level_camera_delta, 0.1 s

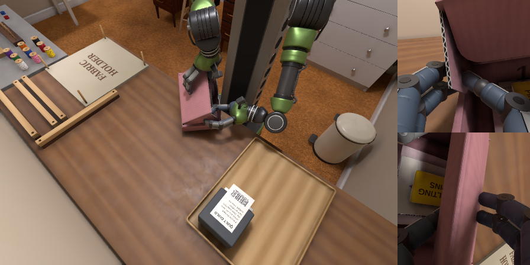R -8 541 531, -37 91 -20, -78 -42 -47, 25, tips 0 -19 143, 12 25 145, -12 20 145. L 37 590 433, -98 10 -19, -19 -1 98, 0, tips 0 5 143, 12 -13 147, -12 -7 146. Base. Camera 690, 1 84 54, 100 -1 0

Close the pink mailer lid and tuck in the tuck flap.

R506496491498506504486t500509498i500494499m500492499 L500501502500500500500t500492497i500518493m500508497 B500500500
